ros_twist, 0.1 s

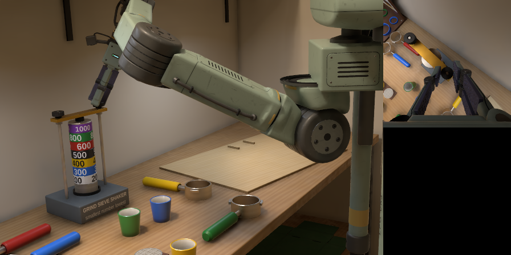R 734 -243 283, 47 7 -88, 15 -99 0, 27. Base. Camera 352 1058 509, 11 -97 -23, -99 -10 -5

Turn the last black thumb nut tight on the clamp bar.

twist: {linear: {x: 0.000, y: 0.000, z: 0.000}, angular: {x: 0.02, y: 0.03, z: -1.90}}
gripper: {position: 0.017}
cmd_vel: {linear: {x: 0.000, y: 0.000}, angular: {z: 0.00}}
